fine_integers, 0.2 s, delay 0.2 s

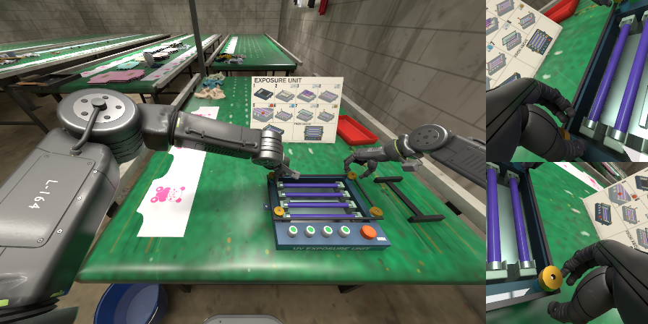R 528 -389 72, 0 1 -100, 71 71 0, 30, tips 13 18 104, 20 61 105, 5 60 105, -8 34 55, -18 33 50. L 505 -121 72, 0 1 -100, -82 57 0, 30, tips 13 -18 104, 20 -59 105, 5 -62 105, -8 -34 55, -18 -33 50. Base. Head 0 42. Camera 137 -4 474, 74 0 -67, 0 -100 0
52784,-38873,7157,-12009,-29003,-87,3002,1297,1794,10434,2009,6135,10533,513,5978,10518,-819,3364,5531,-1808,3281,4993,50461,-12145,7212,-14482,27818,64,2953,1250,-1830,10446,1987,-5931,10502,524,-6156,10537,-830,-3394,5518,-1820,-3280,4986,0,0,0,5,7316

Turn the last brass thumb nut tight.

51004,-35096,7246,-12040,-29029,-12,3017,1367,1851,10439,2009,6035,10533,513,6078,10518,-822,3379,5532,-1791,3282,5000,53723,-9596,7174,-14472,27849,27,2920,1227,-1853,10477,2006,-5995,10532,524,-6056,10537,-832,-3394,5528,-1802,-3281,4993,-33,-18,-4,-17,7315
